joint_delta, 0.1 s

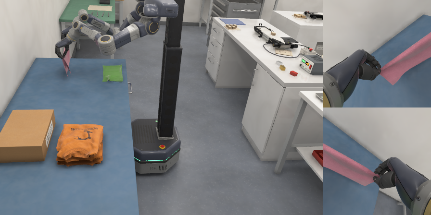R joints 14 45 -29 81 11 -82 17, 632 -158 973, 5 0 -100, 100 0 5, 0, tips 16 43 122, 22 56 125, 4 54 124, -12 51 122, -28 53 109. L joints 25 74 -82 78 41 -70 56, 630 89 971, 5 0 -100, -100 0 -5, 0, tips 16 -45 122, 21 -57 126, 4 -53 125, -12 -49 122, -28 -51 109. Torso joints 611. Base. Camera 296 1975 1727, -16 -84 -52, -99 14 7

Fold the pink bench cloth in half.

R506480496524491501501500t502515493i499490496m500498499r500500500l500500500 L509491494522483498515500t502486494i499513495m501503498r500500500l500500500
